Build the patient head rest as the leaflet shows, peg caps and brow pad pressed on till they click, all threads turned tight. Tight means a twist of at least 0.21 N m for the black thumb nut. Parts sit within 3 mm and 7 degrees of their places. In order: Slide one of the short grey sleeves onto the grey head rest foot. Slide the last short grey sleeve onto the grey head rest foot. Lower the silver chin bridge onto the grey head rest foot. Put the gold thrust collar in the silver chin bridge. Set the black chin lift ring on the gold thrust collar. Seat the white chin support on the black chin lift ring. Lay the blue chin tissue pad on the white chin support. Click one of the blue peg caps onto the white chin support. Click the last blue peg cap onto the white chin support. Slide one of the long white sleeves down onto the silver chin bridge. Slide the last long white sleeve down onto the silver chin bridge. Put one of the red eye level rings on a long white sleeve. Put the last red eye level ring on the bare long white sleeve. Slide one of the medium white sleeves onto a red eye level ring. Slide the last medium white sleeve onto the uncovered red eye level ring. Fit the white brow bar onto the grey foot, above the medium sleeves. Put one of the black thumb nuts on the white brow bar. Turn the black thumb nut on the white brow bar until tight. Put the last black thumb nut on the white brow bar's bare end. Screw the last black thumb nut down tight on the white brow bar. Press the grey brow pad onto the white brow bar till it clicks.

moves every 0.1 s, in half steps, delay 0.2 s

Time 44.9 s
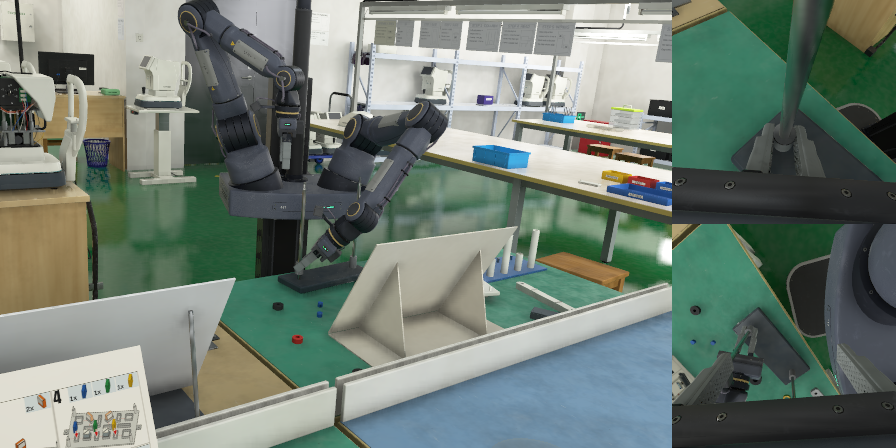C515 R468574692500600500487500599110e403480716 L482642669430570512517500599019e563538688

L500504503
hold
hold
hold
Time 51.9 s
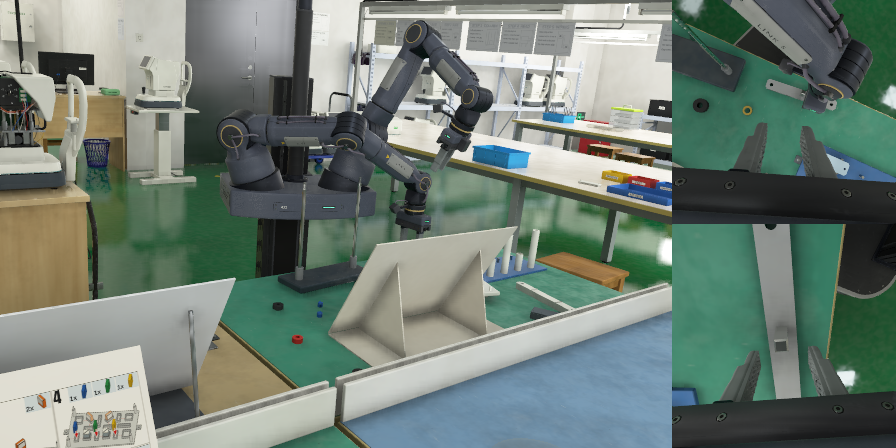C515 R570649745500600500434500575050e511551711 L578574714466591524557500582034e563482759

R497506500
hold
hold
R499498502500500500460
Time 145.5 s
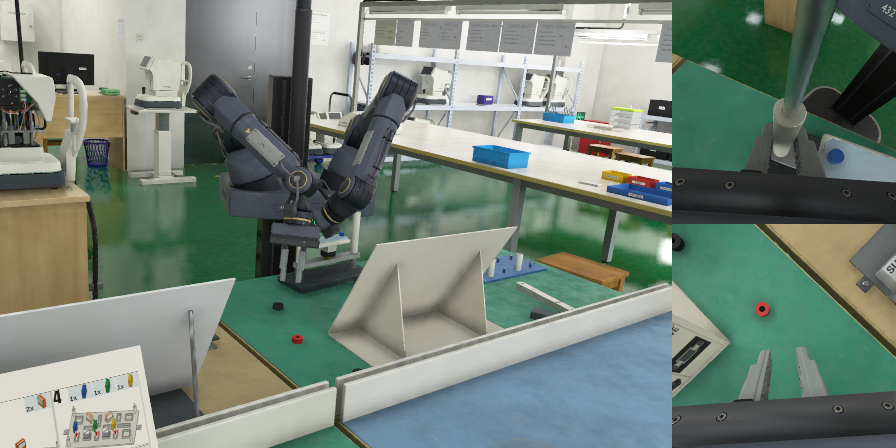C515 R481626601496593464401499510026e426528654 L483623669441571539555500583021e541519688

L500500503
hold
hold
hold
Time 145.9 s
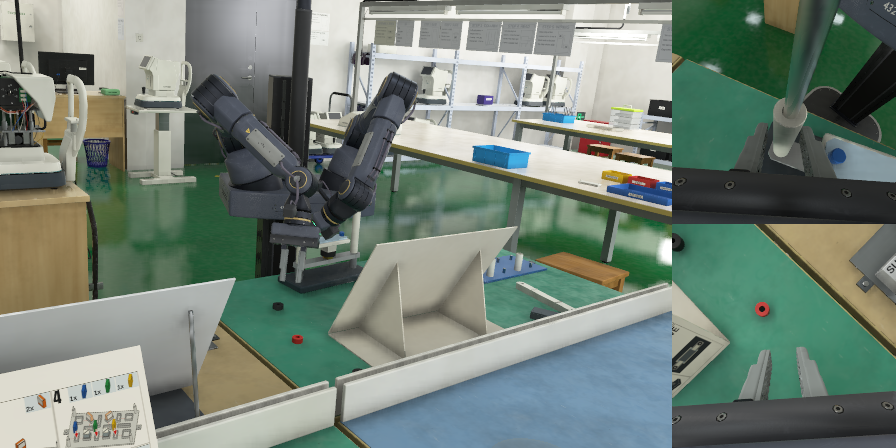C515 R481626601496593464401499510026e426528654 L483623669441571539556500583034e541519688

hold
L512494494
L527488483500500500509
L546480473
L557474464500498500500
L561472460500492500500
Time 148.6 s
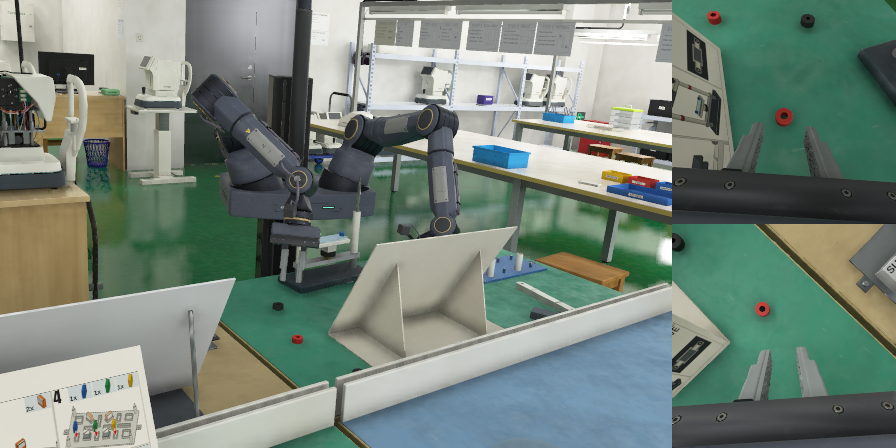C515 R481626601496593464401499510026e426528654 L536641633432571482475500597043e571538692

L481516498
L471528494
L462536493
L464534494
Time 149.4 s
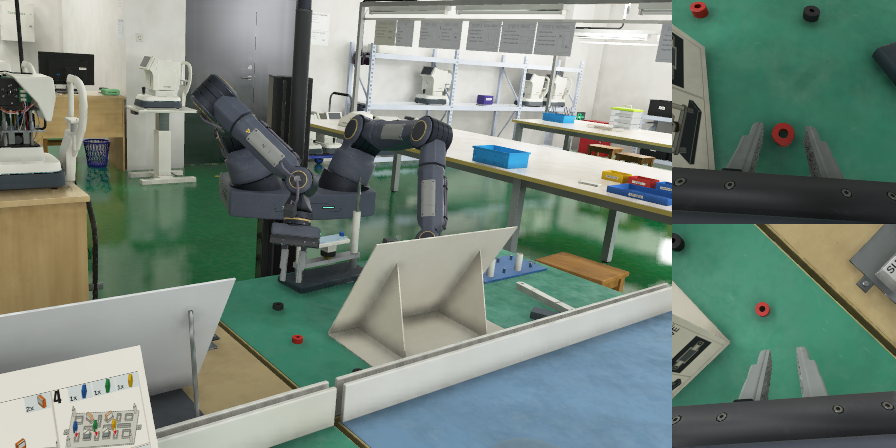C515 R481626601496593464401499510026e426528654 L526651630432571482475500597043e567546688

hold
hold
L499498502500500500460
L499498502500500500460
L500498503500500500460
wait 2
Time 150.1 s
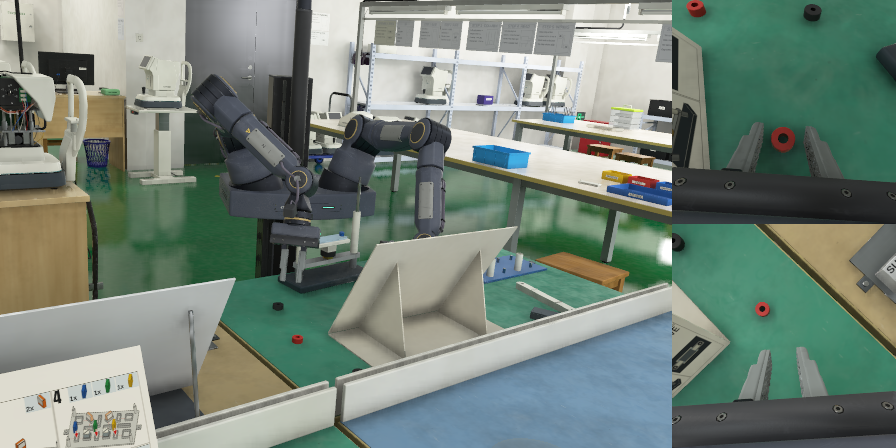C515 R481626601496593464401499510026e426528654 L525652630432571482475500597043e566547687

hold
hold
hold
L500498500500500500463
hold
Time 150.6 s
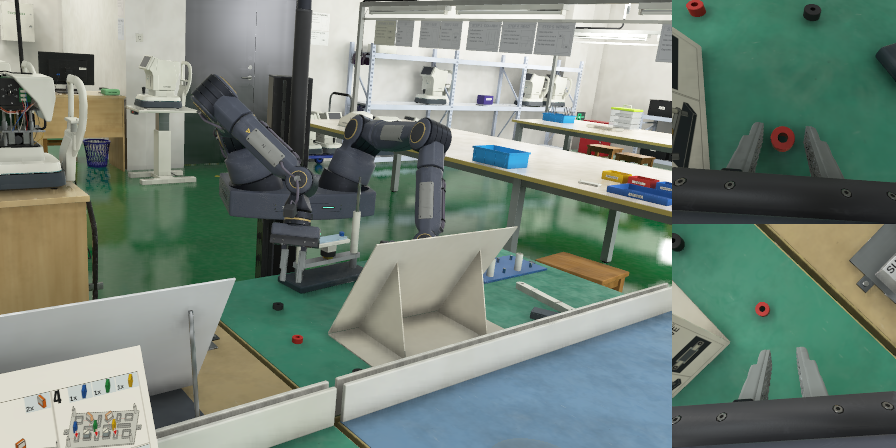C515 R481626601496593464401499510026e426528654 L525652630432571482475500597037e566547687

L499498502
hold
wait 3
R503502500497502500517 L500482503
R507508495492504501500 L499462504
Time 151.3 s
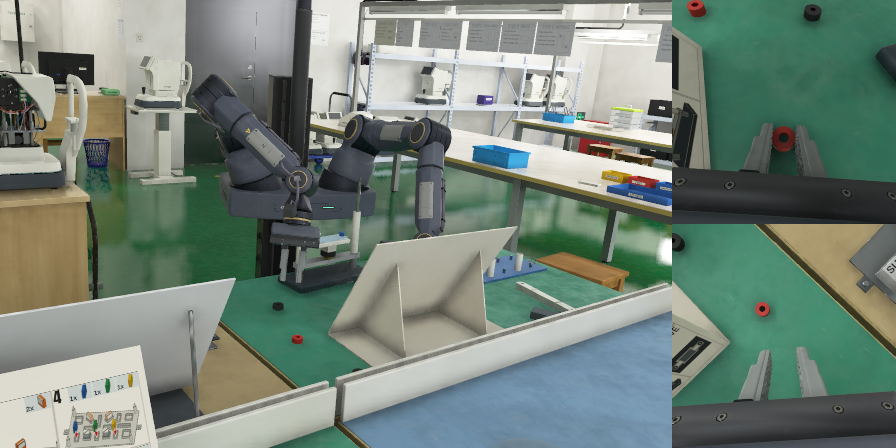C515 R481626601496593464401499510026e426528654 L525652630432571482475500597023e566547687

R512518489486506501500 L497436516500502500500
R515526481480508502500 L497418529
R519532477473510504500 L496408543500504500500
R520534478471512504500 L496410556500506500500
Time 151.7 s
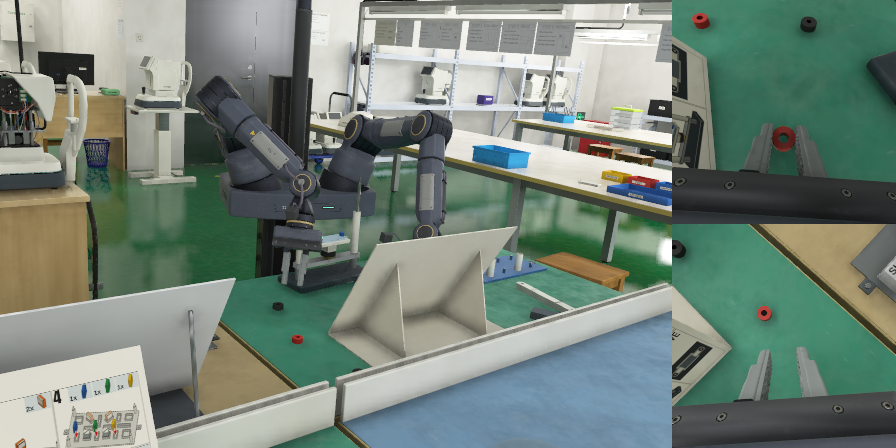C515 R483629600494591459401499513027e429529653 L525645631432571483475500597023e567540689

R520532478471510504500 L495412566502508501500
R518530478472510506500 L493416572502510501500
R515526481476508504500 L492416573500510500500
R513518487482506503500 L492416573500508500500
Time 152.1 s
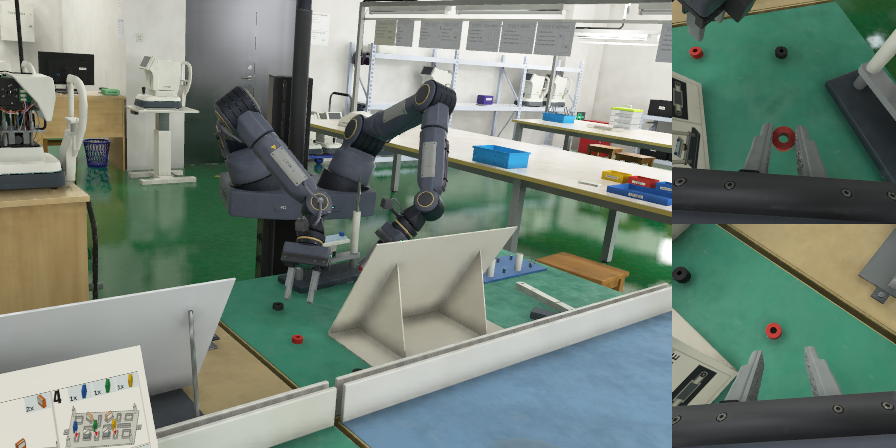C515 R487636594487581443402499521043e442535652 L524625643431571485479500598023e568520698

R508510494487504503500e521528499 L493414575502508501500
R503506497493504502500 L495414576502510501500
R501502498497502500500 L493414575500510500500
L492416573500508500500
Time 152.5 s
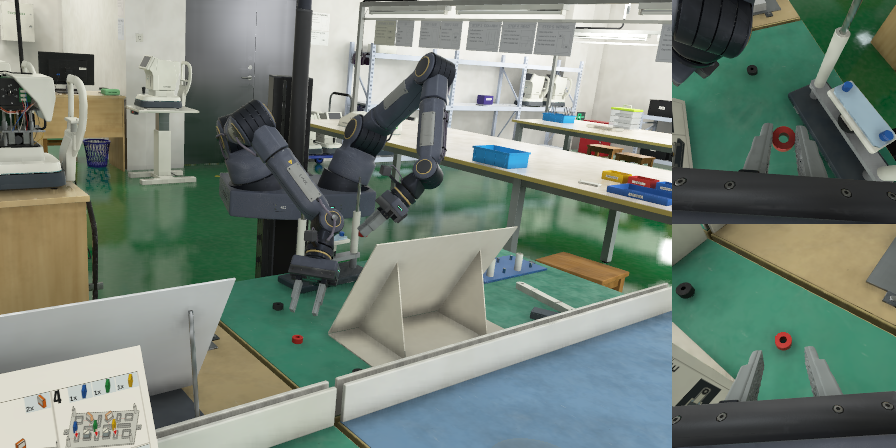C515 R490641591482572433403500526043e450542652 L523607658430571489484500599023e568503713

L493414575502508501500
L495416573502508501500
L494426565502508501500
L494438555501508498500
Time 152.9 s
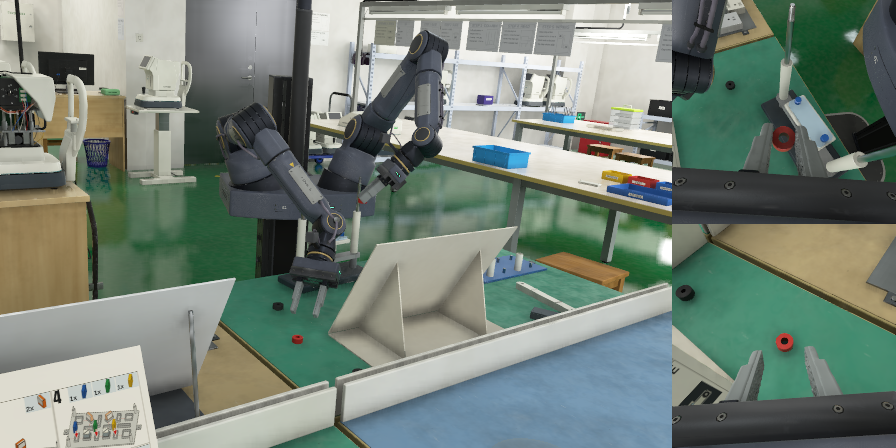C515 R490641591481571432404500527043e451544652 L522588674430571493490501600023e564489732

L497458539
L498474524502504501500
L498486512
L499494502500500500500
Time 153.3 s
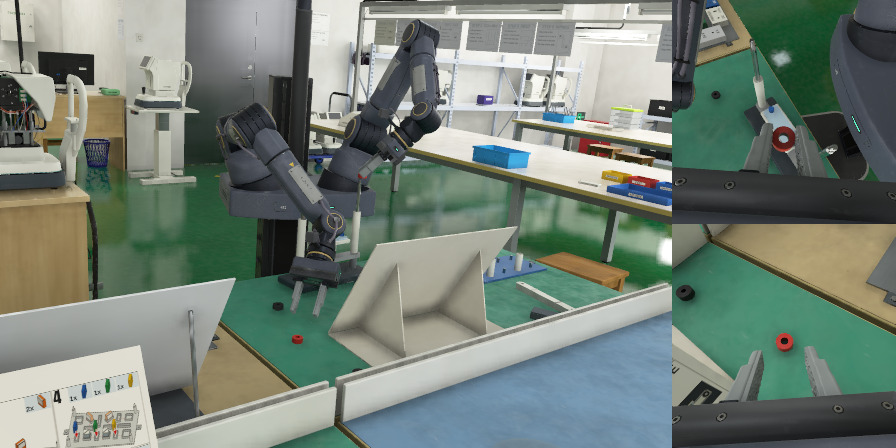C515 R490641591481571432404500527043e451544652 L521575686430571496495501600023e560482748

L499498502
hold
hold
hold
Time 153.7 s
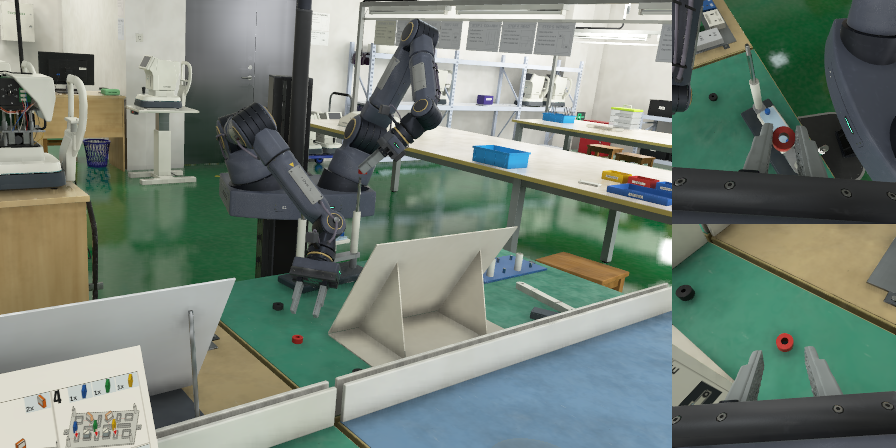C515 R490641591481571432404500527043e451544652 L521573687429571497496500600023e560482749

L497498500
hold
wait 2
L497500513
L497502529
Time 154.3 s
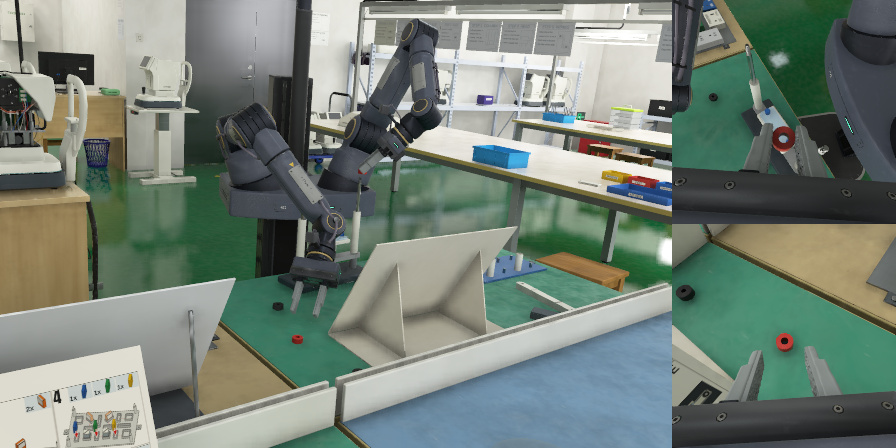C515 R490641591481571432404500527043e451544652 L521573687429571497496500600023e560482749

L496506546
L497508554
L498508550
L497510539
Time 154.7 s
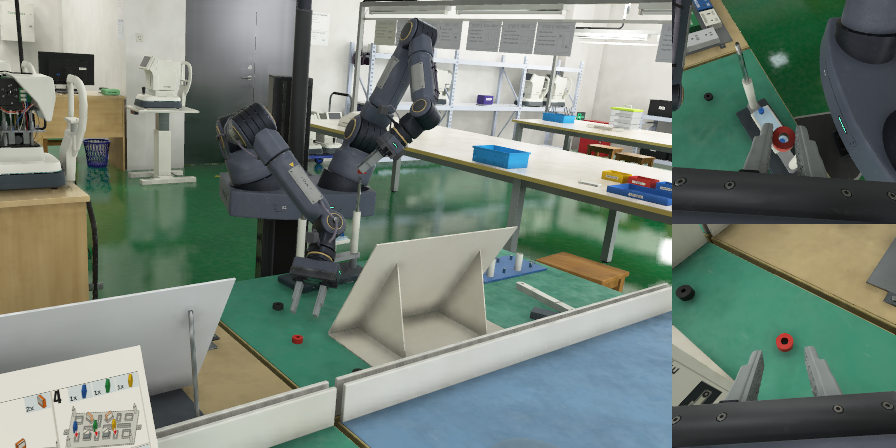C515 R490641591481571432404500527043e451544652 L521574692429571497495500600023e559481753

L498518522
L498526509
L499528502
L499526502
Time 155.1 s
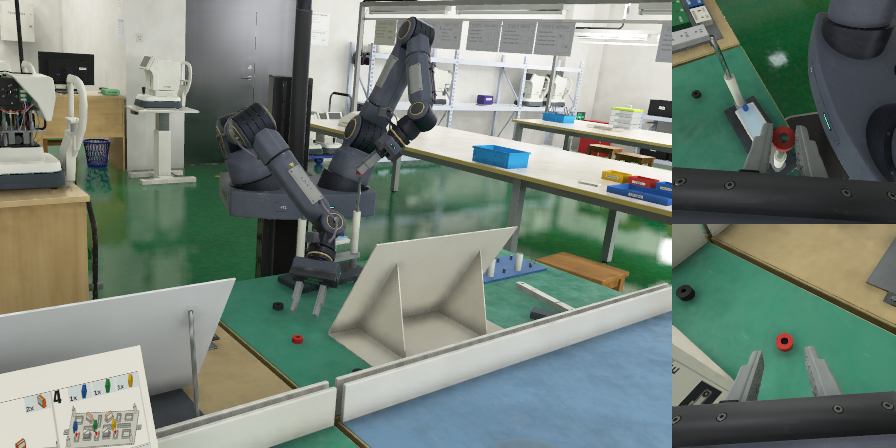C515 R490641591481571432404500527043e451544652 L520577700429571497496500600023e558480758

L499520502
L499512502
hold
hold
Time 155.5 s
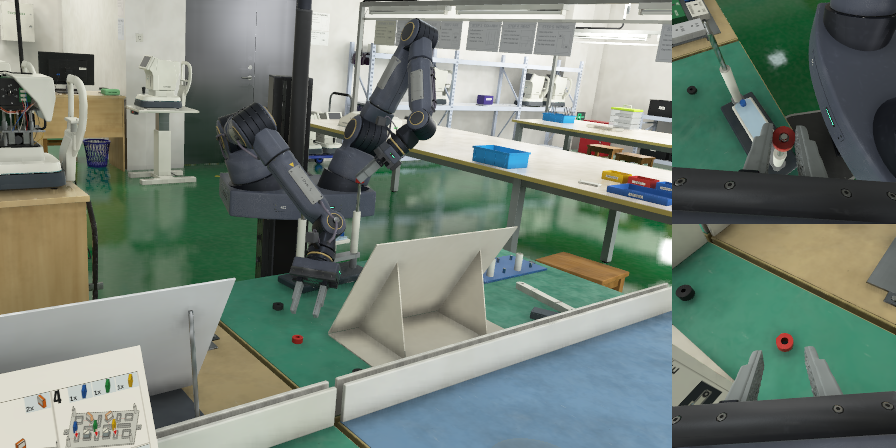C515 R490641591481571432404500527043e451544652 L521583700429571497496500600023e560481753

hold
R497508495 L499510502
R494518485 L499526502
R490530474 L499548502
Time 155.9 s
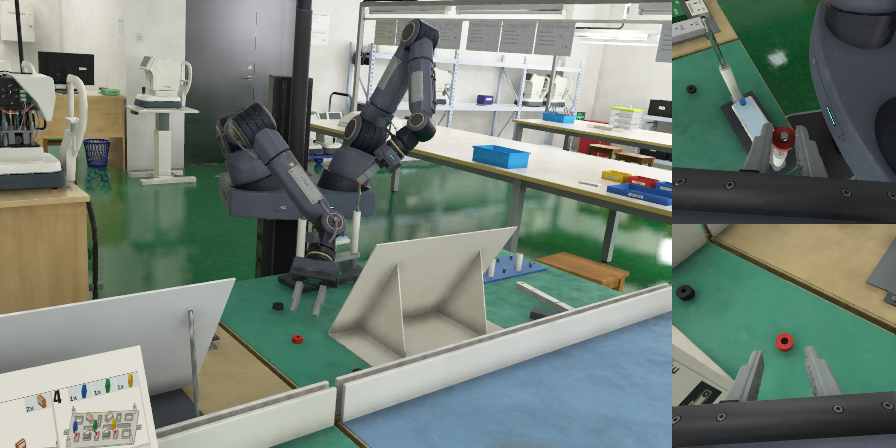C515 R490641591481571432404500527043e451544652 L521584700429571497496500600023e560481752

R489536466 L499564502
R490534468 L499562502
R491526477 L497552503
R493516484 L497538503
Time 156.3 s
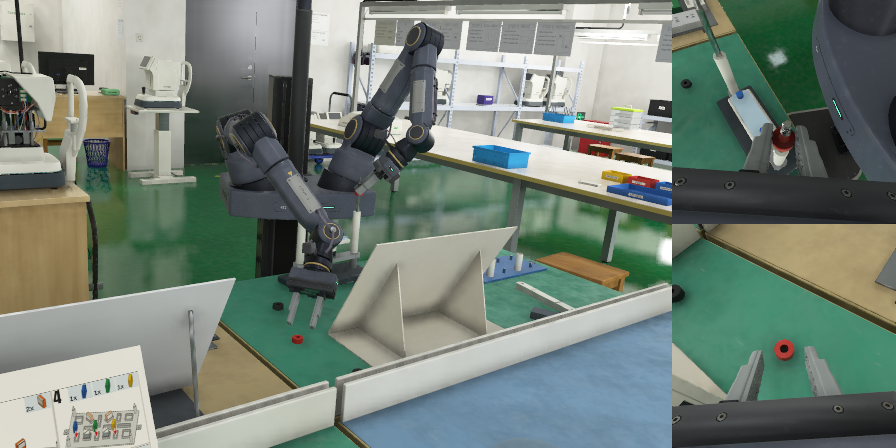C515 R489647585481571432404500527043e451550651 L520593700429570497496500600023e564485743

R495510491498500499460 L499524502
R498504496500500500460 L499514502
R500500500500500500460 L499508502500500500514
hold
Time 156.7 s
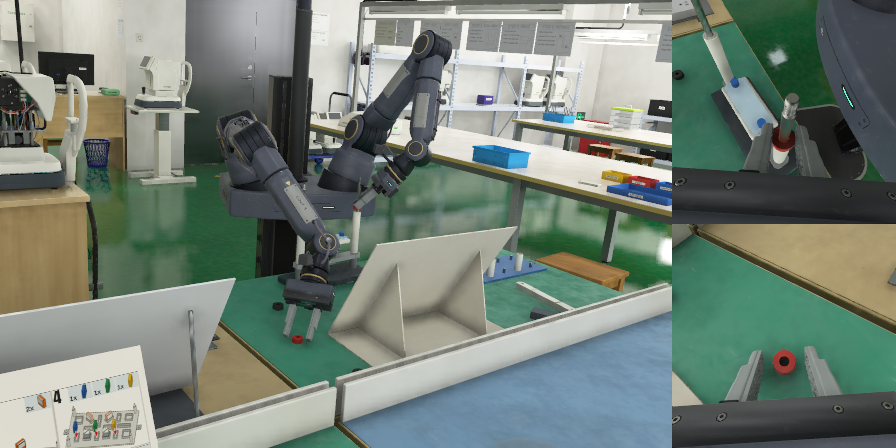C515 R487652581481571432404500527043e452555651 L520603700429571497496500600023e568490735

R497498503500500500464
hold
hold
hold
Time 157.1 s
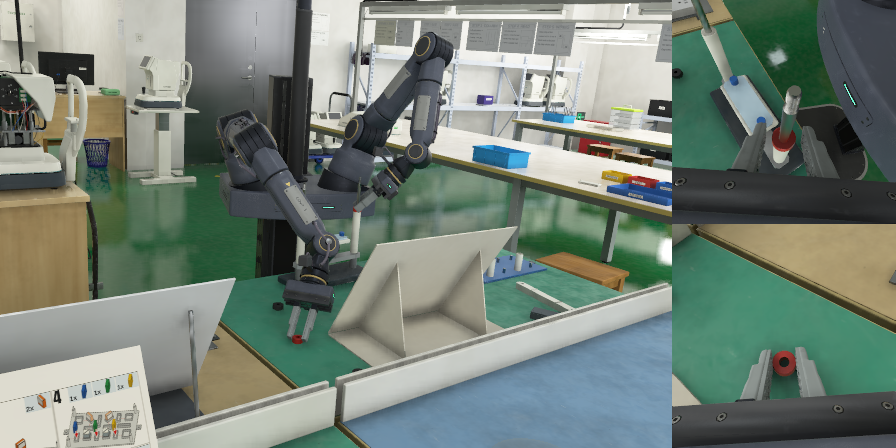C515 R487652581481571432404500527023e452555651 L520604700429571497496500600037e569491734

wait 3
R499484502 L513494503
R500464503 L532488502
R500436510e483454499 L553482504498500499500
R496420520 L568482509500502497500
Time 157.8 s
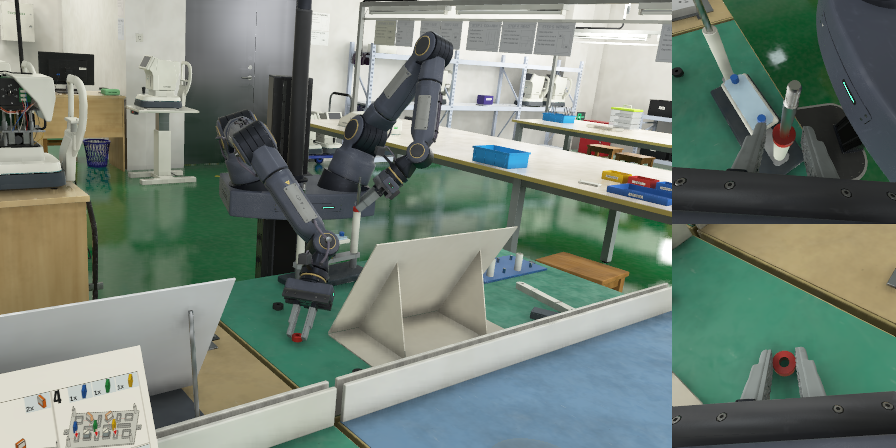C515 R487650581481571432404500527023e452554651 L523603700429571497496500600037e569490734

R494414539500502500500 L583492516501508493500
R495414557 L593508522500514487500
R491420568500504500500e480424518 L597520527500518484500
R490422572500506500500e478428521 L601526531500520482500
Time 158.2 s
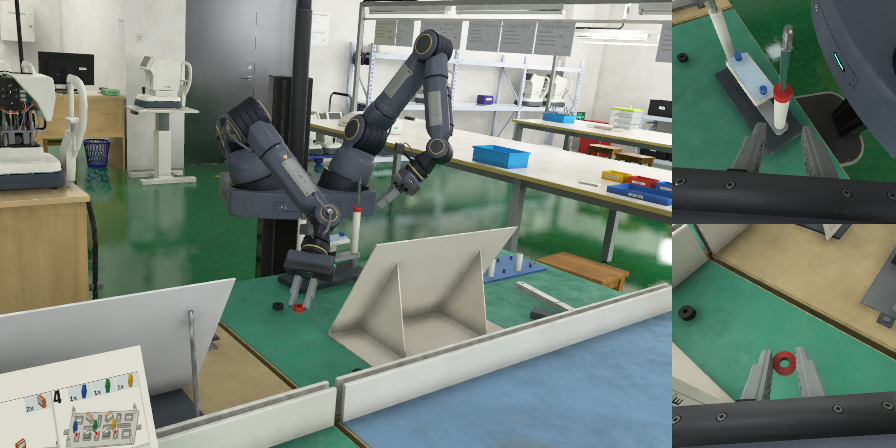C515 R487633587481571432404500527023e447540652 L539601703432573499500500600037e569489739

R492422576500506500500 L604528533499522479500
R491426578502506501500 L603530532499522479500
R491426581502506501500 L604530531496522479500
R491428581500508500500 L604530531496522479500
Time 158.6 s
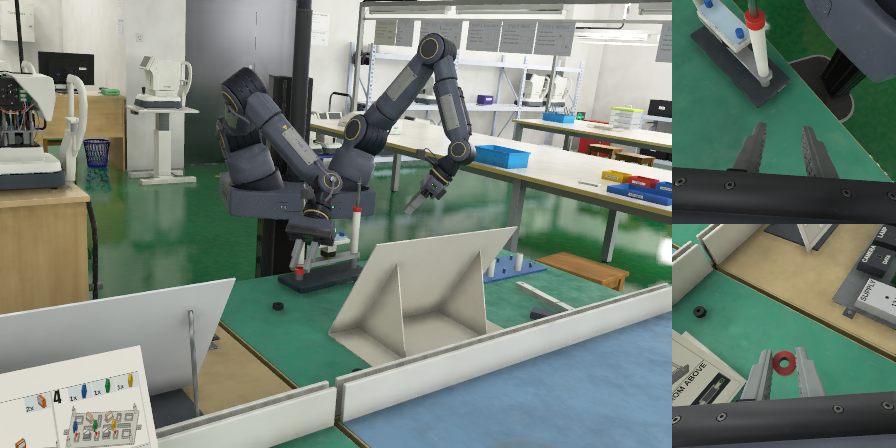C515 R486616603479571432405500530023e443523657 L561606709443582508515500599037e572491739

R491432581500508500500e488448534 L603528529495520481500
R492432583502508501500e487450536 L604528528494522479500
R492432586502510501500e491450539 L605528529494522479500
R493434587500510500500e496452540 L604528528494522479500
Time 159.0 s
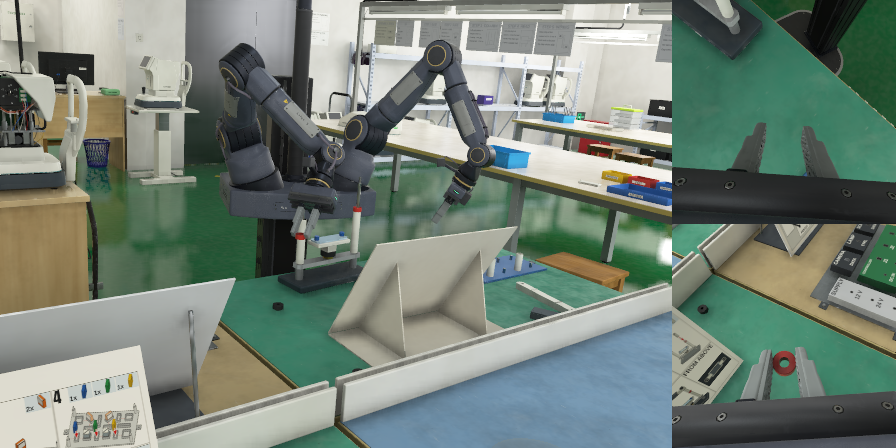C515 R484601620476571433406500534023e440509664 L585613715457589513530500595037e577495737

R493436587500510500500e496456540 L604530528492522481500
R493440587502510501500e496460540 L602528526491520480500
R494442590502510501500e497462542 L604526528490520481500
R494446590500508500500e498466540 L602526526490522481500
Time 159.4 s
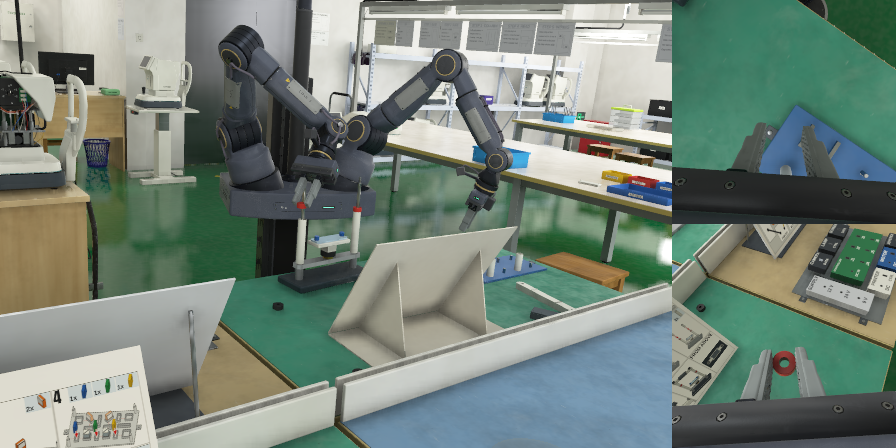C515 R483587639471571435409500541023e438498674 L608619721472595514545500589037e583500737

R496454581500506500500 L604526525490522481500
R496466569502506501500 L599526524488520483500
R497478552 L596526524488520483500
R498488532 L590522522487520484500
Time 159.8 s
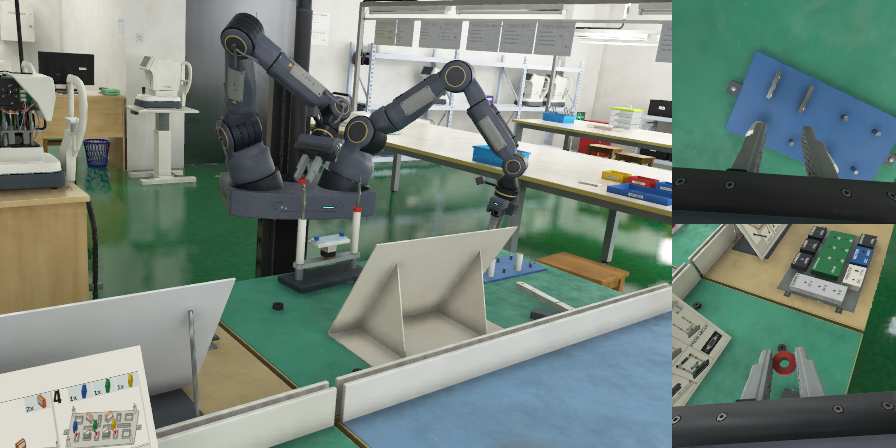C515 R482576657468570437411500545023e437491683 L631625726487599509559500581037e590507739

R497496516 L579518517490516487500
L558514514492512491500
R499500502 L539508509494508492500
L523504506497504495500
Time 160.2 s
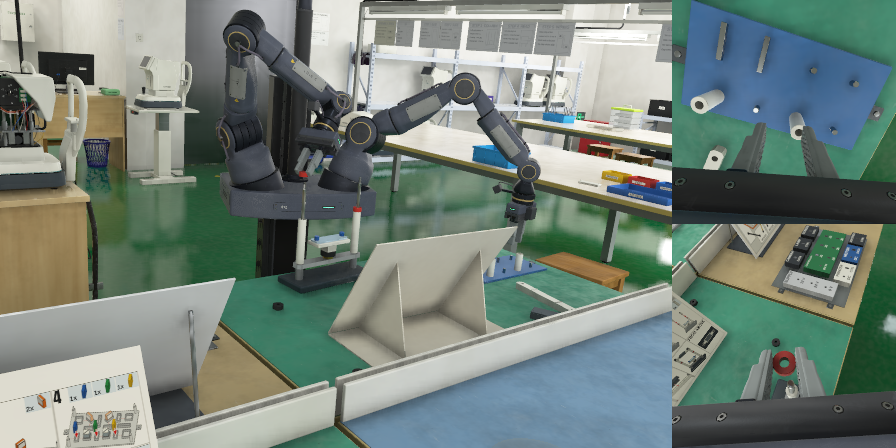C515 R482574662467571437411499546023e438488686 L650631731497600503569500572037e597515744

L509500502
hold
L499496502498500499500
hold
